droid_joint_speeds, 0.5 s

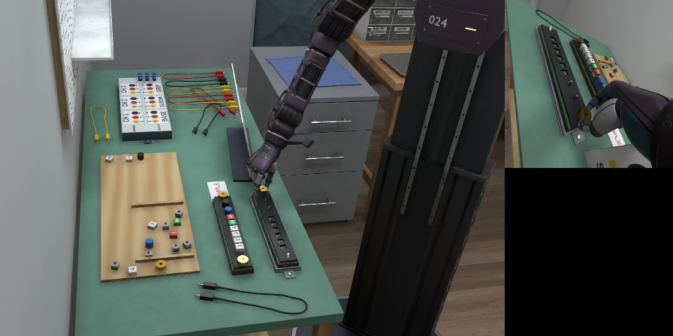R joints -40 32 -3 75 -4 2 40, 149 -361 48, 0 0 -100, 99 -12 0, 9, tips 13 24 104, 13 55 105, 6 37 53, -8 35 48, -18 35 43. Torso joints 909. Base. Camera 1223 226 896, -73 -42 -54, -54 84 7

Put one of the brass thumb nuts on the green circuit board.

[0.02, -0.01, -0.01, -0.03, 0.00, 0.01, 0.00, 1.00, 0.000, 0.000, 0.000, 0.000, 0.000, 0.000, 0.000, 0.000, 0.000, 0.000, 0.000, 0.000, 0.000, 0.000, 0.000, 0.000, 0.000, 0.000, 0.000]
